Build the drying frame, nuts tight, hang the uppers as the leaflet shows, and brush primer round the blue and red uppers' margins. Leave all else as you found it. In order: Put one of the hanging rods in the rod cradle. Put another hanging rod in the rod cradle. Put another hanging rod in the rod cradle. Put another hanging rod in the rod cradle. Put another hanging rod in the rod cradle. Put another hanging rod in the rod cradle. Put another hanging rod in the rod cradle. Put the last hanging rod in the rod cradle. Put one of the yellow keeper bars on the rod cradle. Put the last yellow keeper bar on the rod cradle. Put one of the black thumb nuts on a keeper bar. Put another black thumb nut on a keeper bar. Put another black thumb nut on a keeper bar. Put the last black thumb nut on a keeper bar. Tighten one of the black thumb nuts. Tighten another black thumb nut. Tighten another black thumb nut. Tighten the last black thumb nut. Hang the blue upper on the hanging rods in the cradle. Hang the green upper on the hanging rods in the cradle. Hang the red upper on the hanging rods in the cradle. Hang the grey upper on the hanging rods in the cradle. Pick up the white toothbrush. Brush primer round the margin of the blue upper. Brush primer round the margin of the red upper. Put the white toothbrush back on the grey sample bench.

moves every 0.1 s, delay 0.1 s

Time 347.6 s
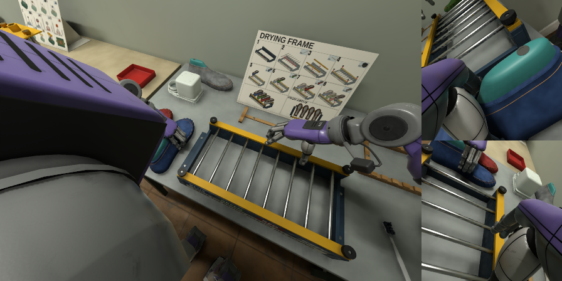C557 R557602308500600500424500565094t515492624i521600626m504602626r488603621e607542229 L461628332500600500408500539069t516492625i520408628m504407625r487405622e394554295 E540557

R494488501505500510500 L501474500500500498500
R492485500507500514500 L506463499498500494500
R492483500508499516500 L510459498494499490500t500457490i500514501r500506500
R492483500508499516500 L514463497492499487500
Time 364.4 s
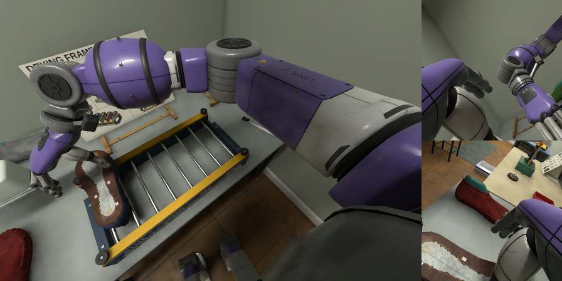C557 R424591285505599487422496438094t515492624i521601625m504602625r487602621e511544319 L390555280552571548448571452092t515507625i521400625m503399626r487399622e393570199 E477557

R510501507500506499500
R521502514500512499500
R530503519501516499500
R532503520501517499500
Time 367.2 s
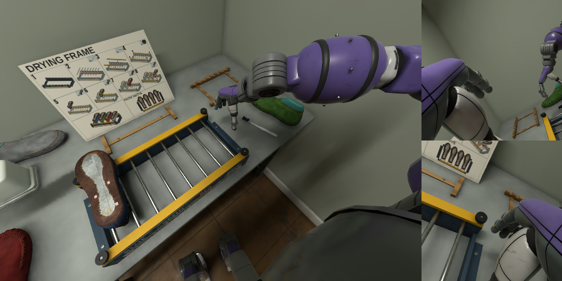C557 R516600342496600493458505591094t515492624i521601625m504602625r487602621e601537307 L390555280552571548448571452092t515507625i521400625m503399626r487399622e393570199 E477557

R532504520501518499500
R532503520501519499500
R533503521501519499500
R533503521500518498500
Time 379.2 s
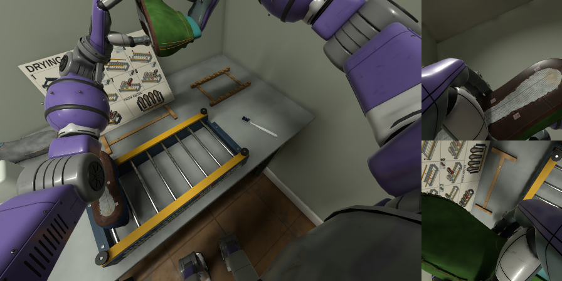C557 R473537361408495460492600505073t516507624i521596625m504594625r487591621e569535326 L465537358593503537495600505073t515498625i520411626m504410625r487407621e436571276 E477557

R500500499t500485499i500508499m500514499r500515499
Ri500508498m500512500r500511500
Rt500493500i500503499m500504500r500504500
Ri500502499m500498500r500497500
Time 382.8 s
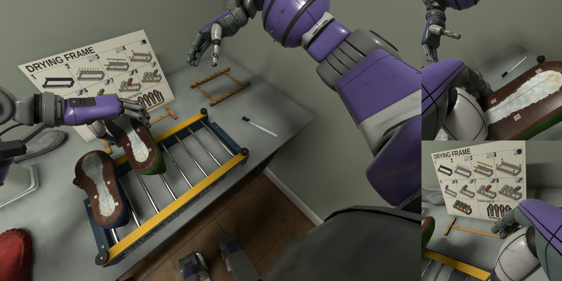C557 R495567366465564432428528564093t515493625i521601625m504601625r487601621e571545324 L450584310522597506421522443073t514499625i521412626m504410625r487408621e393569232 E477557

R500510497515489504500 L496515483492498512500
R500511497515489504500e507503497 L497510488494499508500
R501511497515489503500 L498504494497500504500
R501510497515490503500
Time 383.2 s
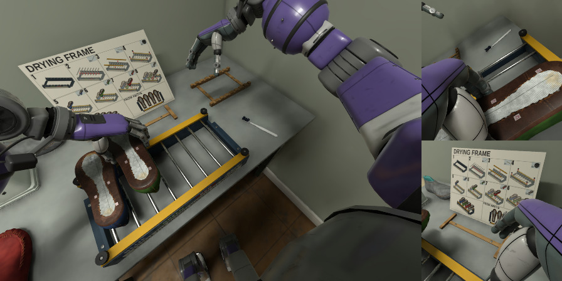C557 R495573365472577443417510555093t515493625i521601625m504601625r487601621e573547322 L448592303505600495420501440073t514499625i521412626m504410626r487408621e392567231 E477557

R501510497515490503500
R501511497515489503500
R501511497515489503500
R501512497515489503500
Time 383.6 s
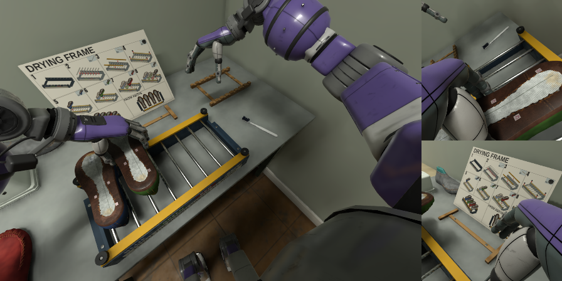C557 R496577365476588458409495541093t515493625i521601625m504601625r487601621e576550321 L447592302504600494420500440073t514499625i521412626m504410626r487408621e392567231 E477557

R501511496515489503500
R501511496515489503500 Lt502455493m501512498r500508501
R502512496515489503500
R501512497515489504500
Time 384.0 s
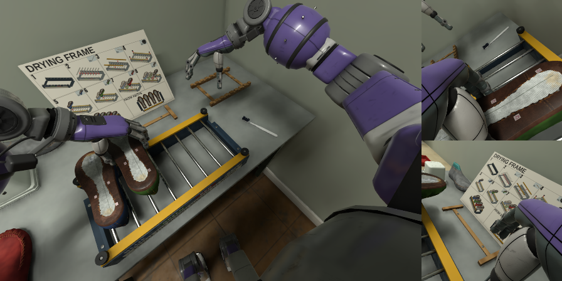C557 R496583364478594475404484524093t515493625i521601625m504601625r487601621e579553319 L447592302504600494420500440073t514499625i521412626m504410625r487408621e392567231 E477557

R502511497515489503500 Lr500507501
R502511497514490503500
R501510497512491503500
R501507498508493502500 Lt503455493r500506500
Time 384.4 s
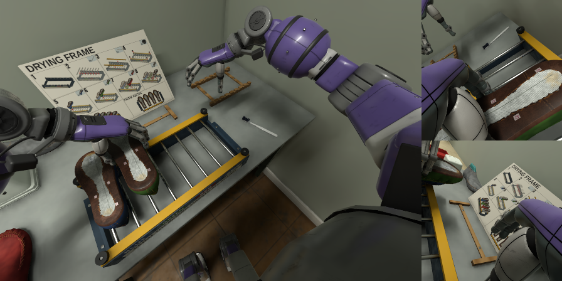C557 R497588363476597493403476503093t515493625i521601625m504601625r487601621e581556316 L447592302504600494420500440073t515499625i521412626m505410625r487407622e392567231 E477557

R500503499504497501500
R500500499
hold
hold
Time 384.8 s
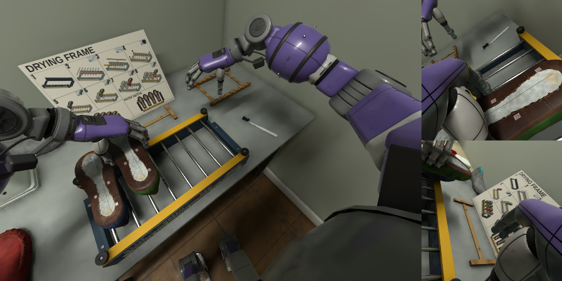C557 R497590363474597499404474495093t515493625i521601625m504601625r487601621e582558315 L447592302504600494420500440073t515499625i521411626m505410625r487407622e392567231 E477557

hold
L501498500
L501497500
hold
R500500500
hold
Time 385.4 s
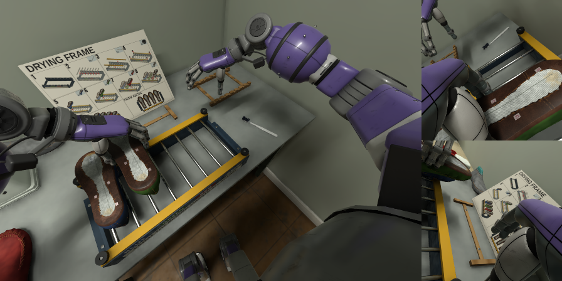C557 R497590363474597499404474496093t515493625i521601625m504601625r487601621e582558315 L447592302504600494420500440073t515499625i521411626m505410625r487407622e392567231 E477557

hold
L501512501499500498500
L501527503498500496500
L500534502498500497500
L500530501
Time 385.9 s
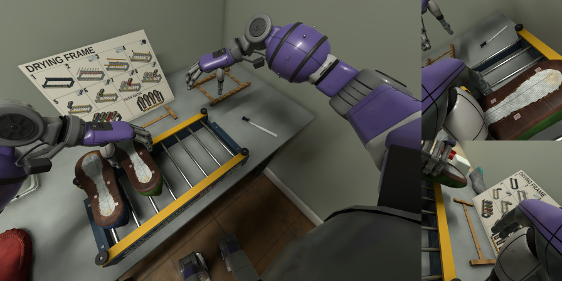C557 R497590363474597499404474496093t515493625i521601625m504601625r487601621e582558315 L448600303507599493420501440073t515499625i521411626m505410625r487408622e393569230 E477557

L500524499
L500515499
L500506500
hold
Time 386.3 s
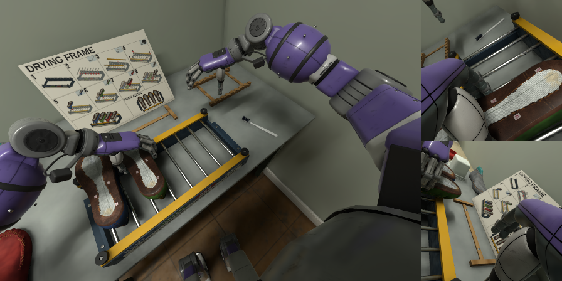C557 R497590363474597499404474496093t515493625i521601625m504601625r487601621e582558315 L448609303508599492420502440073t515499625i521411626m505410625r487407622e395573227 E477557

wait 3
Lt500472498i499514499m500507499r500504500
Lt500495500i500502500m500501500r500501500
Lt500501500i500499500m500499500r500499500
Lt500501500i500499500m500499500r500498500
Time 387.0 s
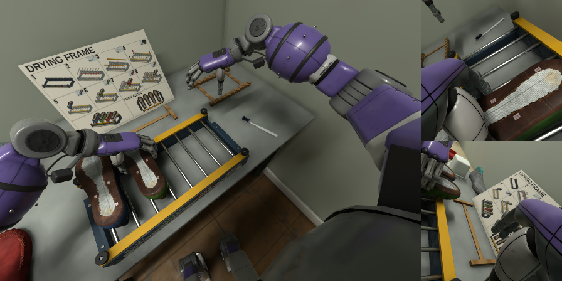C557 R497590363474597499404474496093t515493625i521601625m504601625r487601621e582558315 L448609303508599492420501440074t515499624i521411626m504409625r487407622e395573227 E477557

Lt500501500i500498500m500498500r500498500
Lt500501500i500498500m500497500r500497500
Lt500507500i500492500m500492500r500493500
Lt500508500i500493501m500491500r500492500
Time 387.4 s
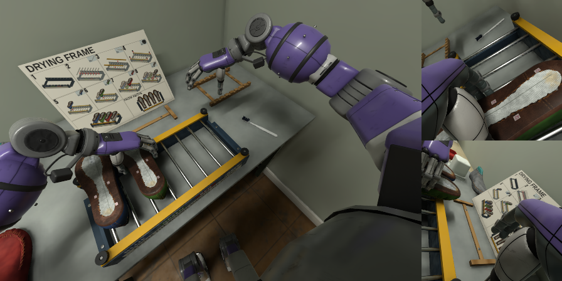C557 R497590363474597499404474496093t515493625i521601625m504601625r487601621e582558315 L448609303508599493420502440079t515502624i521408626m504407625r487405622e395573228 E477557

Lt500505500i500493500r501495500
Li500497500
hold
hold
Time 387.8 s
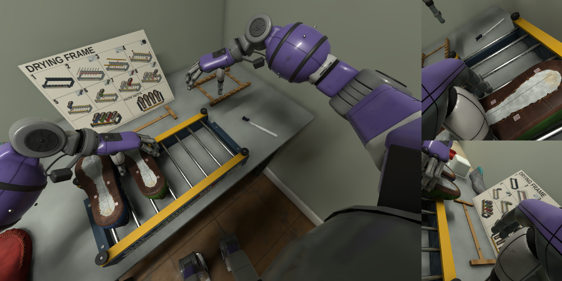C557 R497590363474597499404474496093t515493625i521601625m504601625r487601621e582558315 L448609303508599492420501440094t515509624i521401626m504398625r487398622e395573228 E477557

L500497500i500498499
L500488500
L500477500e494489505
L500469500
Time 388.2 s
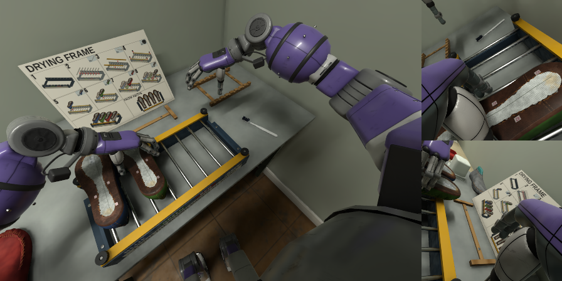C557 R497590363474597499404474496093t515493625i521601625m504601625r487601621e582558315 L448607303508599492420501440094t515508624i521401626m504398625r488398622e395573228 E477557

L500468500
L500472500
L500480500
L500490501
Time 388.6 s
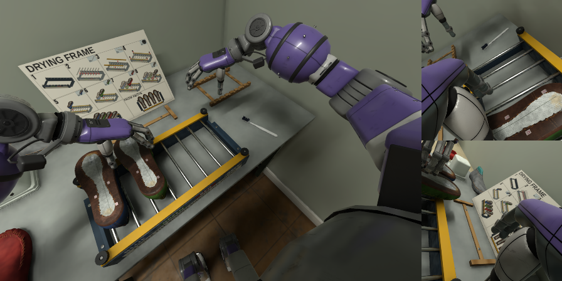C557 R497590363474597499404474496093t515493625i521601625m504601625r487601621e582558315 L448594303507599492420501440093t515509624i521402627m504398625r488398622e392568231 E477557

L500497500
hold
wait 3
L500501501
L499502501
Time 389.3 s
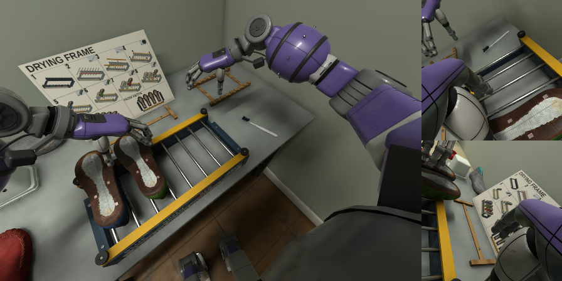C557 R497590363474597499404474496093t515493625i521601625m504601625r487601621e582558315 L448592303508599492420501440093t515509624i521402627m504398625r488398622e392567232 E477557

hold
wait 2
E506497
E527489
E558477
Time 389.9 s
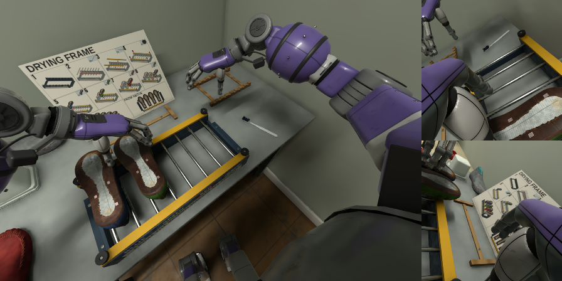C557 R497590363474597499404474496093t515493625i521601625m504601625r487601621e582558315 L448592303508599492420501440093t515509624i521402627m504398625r488398622e392567232 E477557

E586466
E598461
E586465
E557477
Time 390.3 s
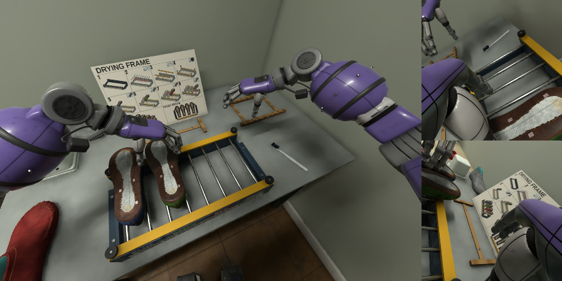C550 R535591357475597506407474524093t515493625i521601625m504601625r487601621e602559286 L470594315505599490406501466093t515509624i521402627m504398625r488398622e395569263 E494550

hold
hold
hold
hold
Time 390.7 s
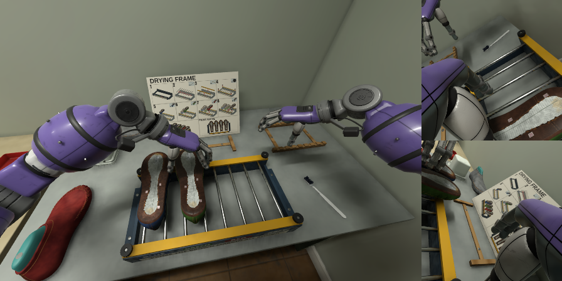C546 R558593347477597511413474542093t515493625i521601625m504601625r487601621e610561264 L486595318503599490401501485093t515509624i521402627m504398625r488398622e403570282 E506546

hold
hold
L486498507503500496500
L470496515506499491500
L458496519508498488500
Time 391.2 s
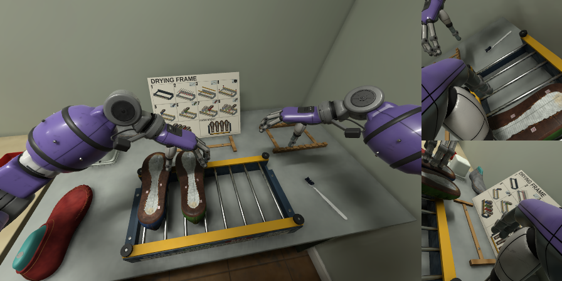C546 R558593347477597511413474542093t515493625i521601625m504601625r487601621e610561264 L482594320507599493401506485093t515508624i521402627m504398625r488398622e401569281 E506546

L452497520509498488500
L449500517509498489500
L448504511508498492500
L446509504507498495500
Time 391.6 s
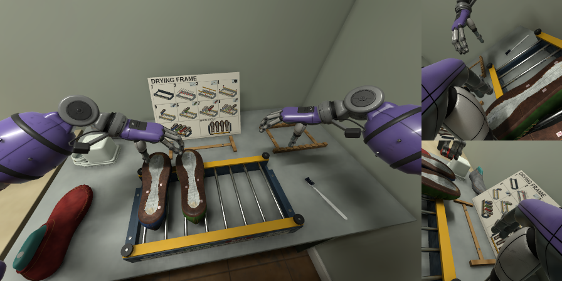C546 R558593347477597511413474542093t515493625i521601625m504601625r487601621e610561264 L462594329524597506404525484093t515509624i521402627m504398625r488398622e389565267 E506546

L448512497506498498500
L449515491505497500500
L451517487503497502500e483465473
L458516486502498503500e487463482
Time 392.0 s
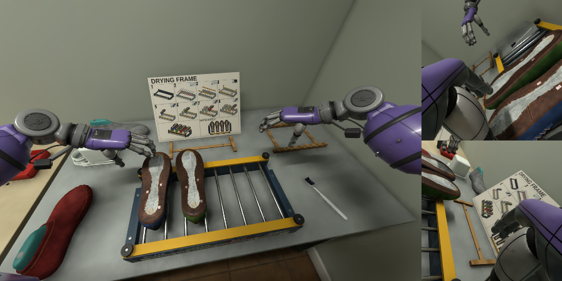C546 R558593347477597511413474542093t515493625i521601625m504601625r487601621e610561264 L440599327527595515406529483093t515509624i521402627m504398625r488398622e380556252 E506546

L466513487501499503500e492476485
L470511486500500503500e498502483
L465511482499500504500
L457512476499500505500
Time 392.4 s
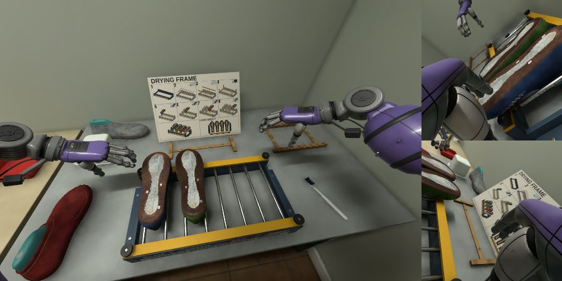C546 R558593347477597511413474542093t515493625i521601625m504601625r487601621e610561264 L425604322523596517405526482093t515509624i521402627m504398625r488398622e376547244 E506546

L454511471497500506500
L456508469496501507500
L459506467495502507500
L462505465494502508500e502501479
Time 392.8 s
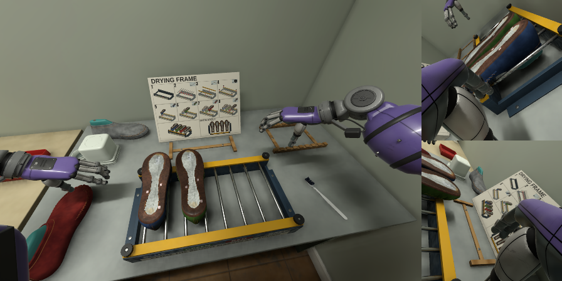C546 R558593347477597511413474542093t515493625i521601625m504601625r487601621e610561264 L406608309515598513403517482093t515509624i521402627m504398625r488398622e378555232 E506546

L462503464493502508500e501497481
L463502464492503508500
L468503467493503507500
L474502473494502506500
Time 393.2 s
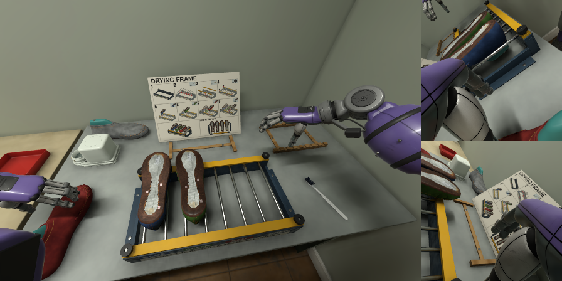C546 R558592347477597511413474542093t515493625i521601625m504601625r487601621e610561264 L389609294504600504401505485093t515509624i521402627m504398625r488398622e379555223 E506546

L485502484496501504500
L494501495
hold
hold
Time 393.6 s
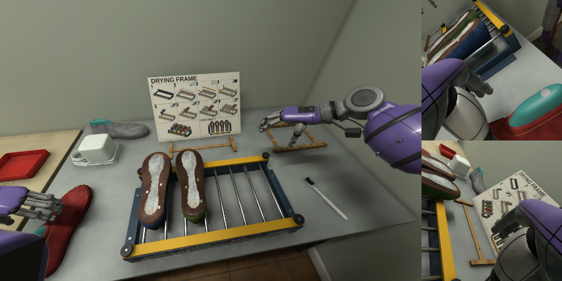C546 R558592347477597511413474542093t515493625i521601625m504601625r487601621e610560264 L383609288500600500401500486093t515509624i521402627m504398625r488398622e379554219 E506546

L500511500
L500522500
L500528500
L500529501e500502505
